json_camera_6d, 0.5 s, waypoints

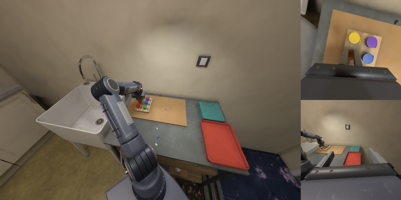R 463 285 105, 1 -60 80, 100 -3 -4, 110. L -98 -4 937, 3 42 91, 100 4 -5, 15. Base. Head 56 43. Camera 1506, 0 -73 -68
{"right": {"position": [0.463, 0.285, 0.105], "rotation": [-0.046, -0.800, -0.599, 0.999, -0.028, -0.040], "gripper": 0.110}, "left": {"position": [-0.098, -0.004, 0.937], "rotation": [0.060, -0.905, 0.422, 0.998, 0.044, -0.049], "gripper": 0.015}, "base": [0.000, 0.000, 0.000], "head": [0.974, 0.746]}

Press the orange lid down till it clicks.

{"right": {"position": [0.463, 0.286, 0.104], "rotation": [-0.046, -0.800, -0.598, 0.999, -0.028, -0.039], "gripper": 0.110}, "left": {"position": [-0.098, 0.014, 0.949], "rotation": [0.058, -0.901, 0.430, 0.998, 0.041, -0.049], "gripper": 0.015}, "base": [0.000, 0.000, 0.000], "head": [0.973, 0.746]}
